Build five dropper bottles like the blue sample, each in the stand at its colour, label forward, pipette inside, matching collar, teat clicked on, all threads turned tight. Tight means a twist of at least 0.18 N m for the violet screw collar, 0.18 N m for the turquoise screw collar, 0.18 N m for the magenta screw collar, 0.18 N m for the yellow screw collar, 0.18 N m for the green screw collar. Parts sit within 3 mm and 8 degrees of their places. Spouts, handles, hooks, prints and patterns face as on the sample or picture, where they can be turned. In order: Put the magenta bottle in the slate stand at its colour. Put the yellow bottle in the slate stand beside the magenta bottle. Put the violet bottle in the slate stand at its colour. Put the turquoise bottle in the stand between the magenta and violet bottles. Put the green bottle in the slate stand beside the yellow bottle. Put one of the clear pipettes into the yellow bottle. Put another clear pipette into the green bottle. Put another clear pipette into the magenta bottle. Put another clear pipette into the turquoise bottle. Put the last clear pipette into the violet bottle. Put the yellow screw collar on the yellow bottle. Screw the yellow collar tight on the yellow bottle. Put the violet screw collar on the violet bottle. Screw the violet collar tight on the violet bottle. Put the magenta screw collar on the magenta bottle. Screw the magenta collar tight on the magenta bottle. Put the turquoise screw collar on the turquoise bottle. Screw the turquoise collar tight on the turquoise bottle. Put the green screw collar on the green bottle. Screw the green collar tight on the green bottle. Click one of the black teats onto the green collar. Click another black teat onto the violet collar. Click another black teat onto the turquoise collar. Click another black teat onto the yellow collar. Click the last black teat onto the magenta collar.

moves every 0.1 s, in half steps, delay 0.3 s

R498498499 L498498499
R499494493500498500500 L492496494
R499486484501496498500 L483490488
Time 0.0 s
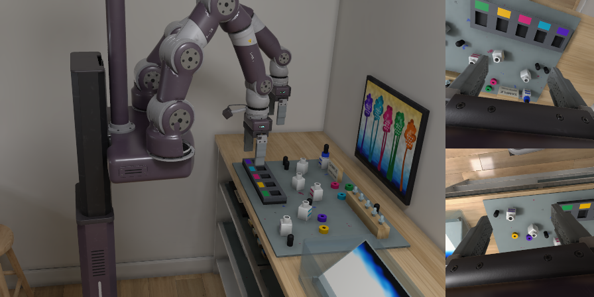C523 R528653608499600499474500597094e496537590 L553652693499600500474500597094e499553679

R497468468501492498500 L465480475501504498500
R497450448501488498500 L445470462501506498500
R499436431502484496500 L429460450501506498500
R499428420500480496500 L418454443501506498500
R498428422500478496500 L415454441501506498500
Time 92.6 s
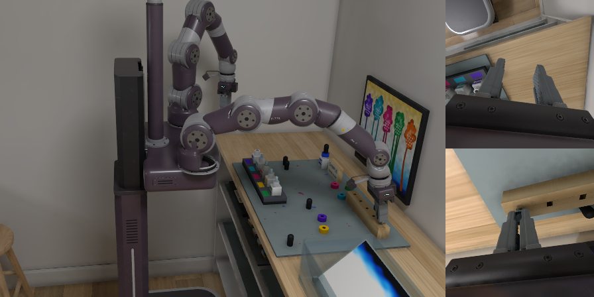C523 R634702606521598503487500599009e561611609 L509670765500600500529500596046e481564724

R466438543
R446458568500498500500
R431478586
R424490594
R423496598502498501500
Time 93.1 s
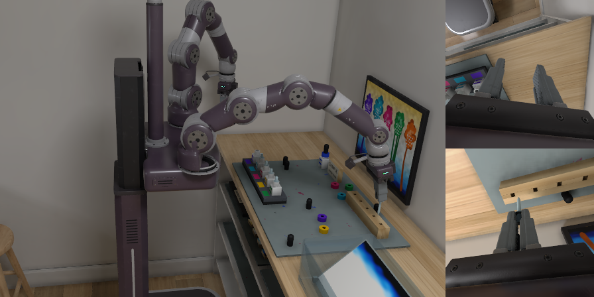C523 R631684610522598503487500599009e556598611 L509670764499600500529500596046e481563724

R423498598
R423498598501496503500
R423498598
R423500598
R423500598502498501500
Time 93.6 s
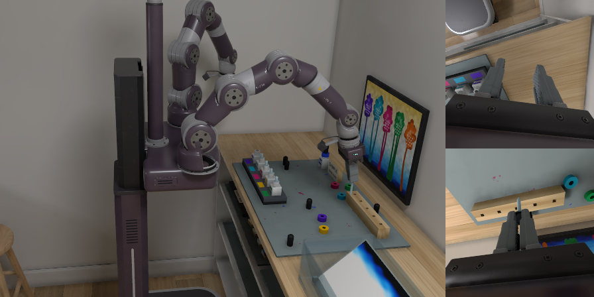C523 R610681637522597503485500599009e541583626 L509670765499600500529500596046e481564724

R423500596
R425498596501496503500
R423498598
R423498598
R423500598502498501500
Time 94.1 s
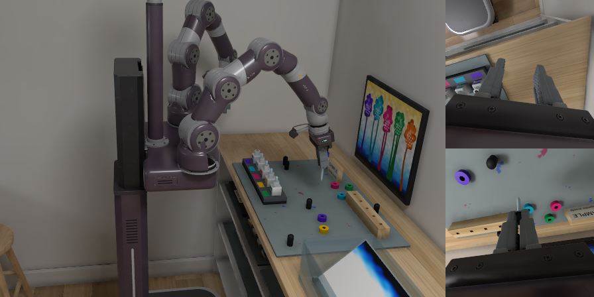C523 R591681663522597503483501599009e531578638 L509670765499600500529500596046e481564724

R423500596502496501500
R423498598
R423498596
R423500596502498501500
R423498598502496501500
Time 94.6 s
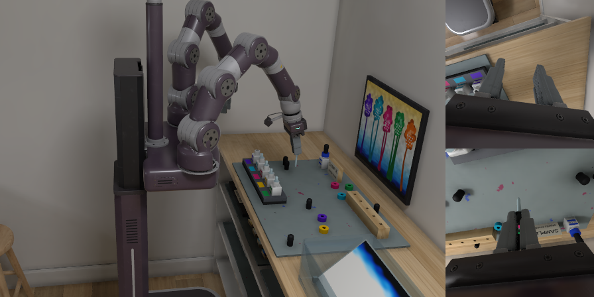C523 R571681688522598503481501598009e521578651 L509670765499600500529500596046e482564724

R423498596
R428500589502498501500
R435502581502498501500
R451504559
R470506536
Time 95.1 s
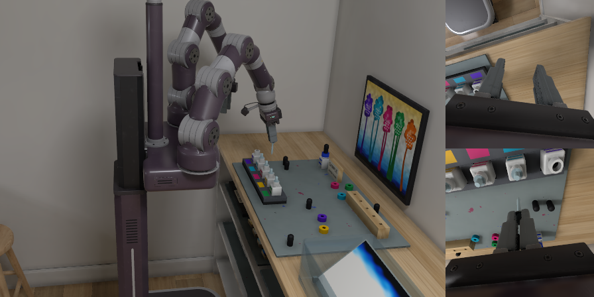C523 R553680711522597503479501598009e513581661 L509670765500600500529500596046e481564724

R486504516
R494500504
hold
R498500499500498500500
hold
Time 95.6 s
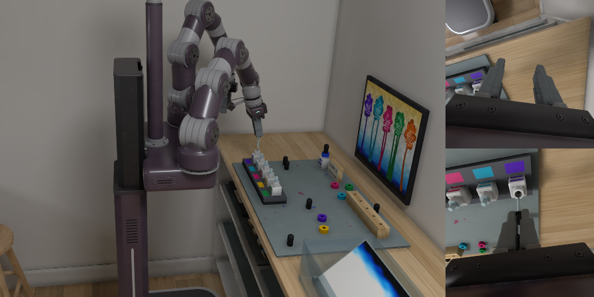C523 R543682725522597504479501598009e509586669 L509670765500600500529500596046e481563724

R499498497
R499498497
R499510497
R497522497
R497536497
R499544497
